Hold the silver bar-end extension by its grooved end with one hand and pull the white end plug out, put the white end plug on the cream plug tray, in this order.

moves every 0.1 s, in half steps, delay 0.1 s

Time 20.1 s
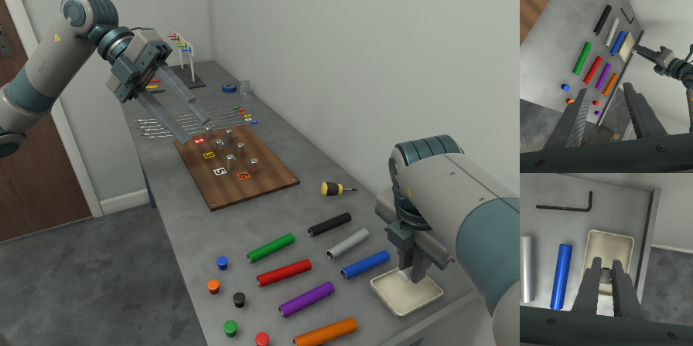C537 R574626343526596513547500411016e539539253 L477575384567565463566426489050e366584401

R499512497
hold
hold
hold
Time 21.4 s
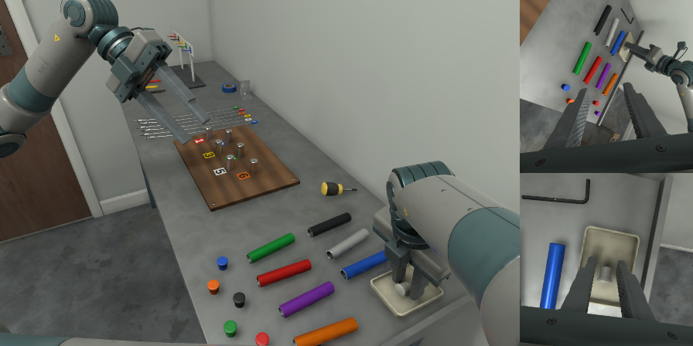C537 R574634343525596512547500412036e539538256 L477575383567565463566426489050e366584401

R497496498
R493486496
R490470494
R486442487502500497500e497516466
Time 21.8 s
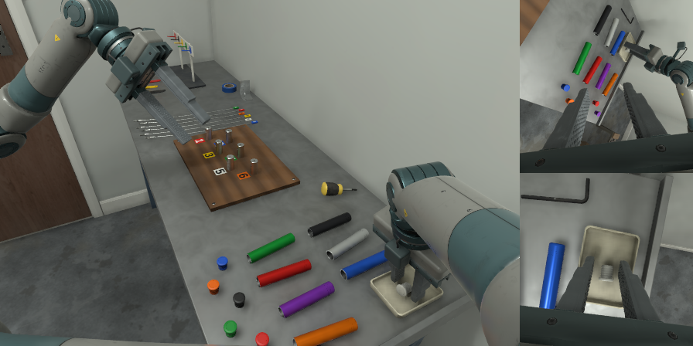C537 R574633343525596513547500412036e539539255 L477575384567565463566426489050e366584401

R484414479503500495510e496538444
R486392464505500491500
R493382452506500490504
R497396450504502489500
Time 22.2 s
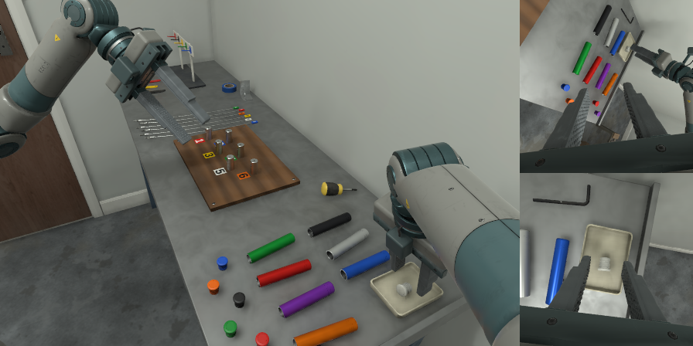C537 R572620339527595515547500412050e538549244 L477574383567565463566426489050e366584401

R500418456502502492500
R500448472
R497472485499500497500
hold
